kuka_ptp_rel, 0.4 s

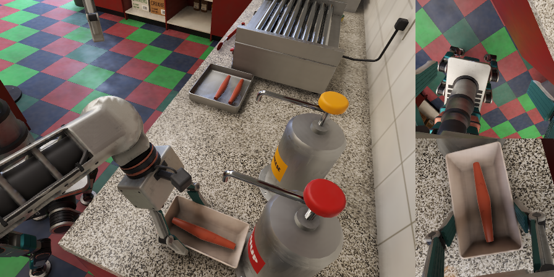R joints -27 92 27 122 -149 96 52, 491 -590 32, 35 -35 -87, -71 -70 0, 91. L joints 119 2 -85 91 -103 117 -128, 414 -63 216, 0 0 -100, 0 -100 0, 144. Torso joints 260. Camera 406 -796 540, 31 60 -74, 92 -39 6

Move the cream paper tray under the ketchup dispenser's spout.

R: PTP_REL {A1 0.00, A2 0.00, A3 0.00, A4 -0.03, A5 0.05, A6 -0.02, A7 -0.04}
R: GRIP(114.1)
